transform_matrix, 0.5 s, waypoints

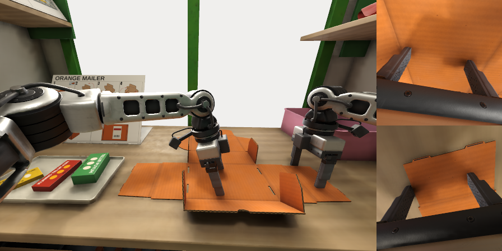R 516 -290 15, -6 0 -100, -100 -7 6, 90. L 465 -41 17, -3 -31 -95, 99 -10 0, 90. Base. Head 6 21. Camera 132 10 291, 93 10 -36, 10 -99 0
right matrix: 0.069 -0.996 -0.060 0.516 -0.998 -0.069 -0.005 -0.290 0.001 0.061 -0.998 0.015; gripper: 0.090
left matrix: 0.096 0.995 -0.030 0.465 0.947 -0.101 -0.306 -0.041 -0.307 0.001 -0.952 0.017; gripper: 0.090
base: 0.000 0.000 0.000
head: 0.104 0.366

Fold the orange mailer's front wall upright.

right matrix: 0.065 -0.996 -0.058 0.513 -0.998 -0.065 -0.005 -0.285 0.001 0.059 -0.998 0.051; gripper: 0.089
left matrix: 0.104 0.994 -0.032 0.465 0.946 -0.109 -0.304 -0.041 -0.306 0.001 -0.952 0.021
